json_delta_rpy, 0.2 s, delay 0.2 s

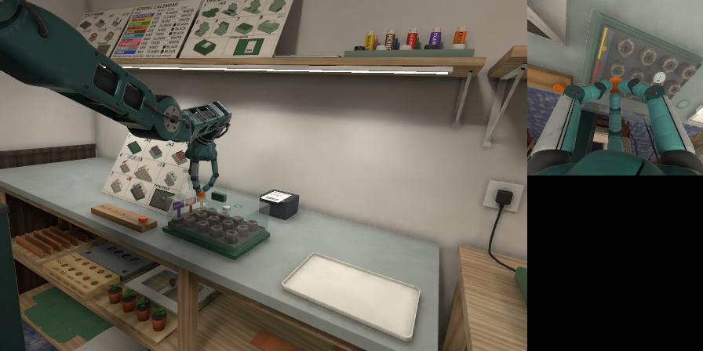R 34 600 142, 0 0 -100, 92 -39 0, 11, tips 0 -14 153, 12 7 152, -12 7 152. Base. Camera 502 -214 421, -30 93 -24, 94 32 7

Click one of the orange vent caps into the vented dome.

{"arm": {"position": {"x": 0.2, "y": 0.3, "z": -0.1}, "grip": 0.11, "index": {"index_x": 1.6, "index_y": 0.9, "index_z": 1.5}, "middle": {"middle_x": -0.7, "middle_y": 0.4, "middle_z": 1.4}}}
